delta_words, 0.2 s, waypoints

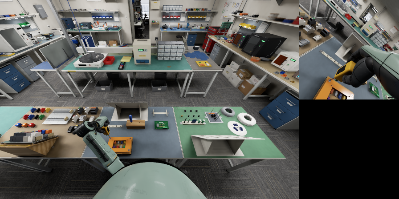R -365 731 405, 6 100 4, -2 -4 100, 36, tips 20 27 149, 30 81 150, 8 82 150, -13 52 67. Base. Head 0 45. Camera 983, 0 71 71, 100 0 0

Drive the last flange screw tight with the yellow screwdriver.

R down 5 tipaway 0 close 15t501527492i499487497m499486495r500500500 B500500500 E500500
